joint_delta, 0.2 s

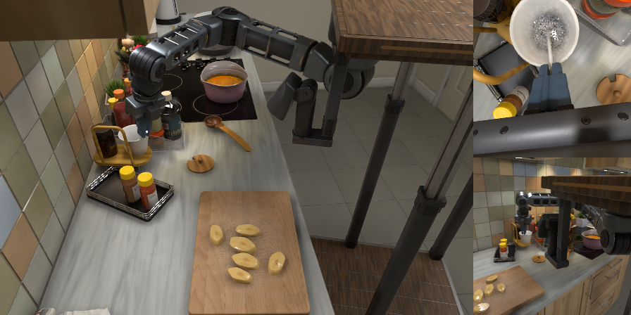R joints 24 100 -88 99 85 -91 -71, 868 191 1044, 25 -9 -96, -55 -83 -6, 4. Torso joints 301. Camera 460 970 1604, 14 -78 -62, -98 -17 0

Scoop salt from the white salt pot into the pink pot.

R490522473545443498553496
